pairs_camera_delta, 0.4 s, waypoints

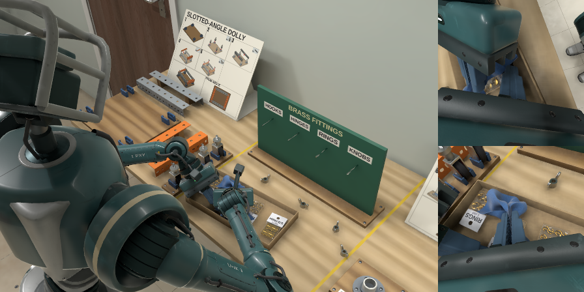R 47 140 1406, 7 -5 100, 100 -3 -7, 5. L -3 176 1377, 56 81 19, -83 54 16, 0. Base. Camera 1058, -6 -75 -65

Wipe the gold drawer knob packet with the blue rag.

R: position x=-10 y=+14 z=-9 rotation rx=-0.5 ry=+0.2 rz=+0.1 grip=+1 | L: position x=+0 y=+1 z=+1 rotation rx=-0.1 ry=-0.5 rz=+0.0 | base forward=+0 left=+0 turn_left=+0.0
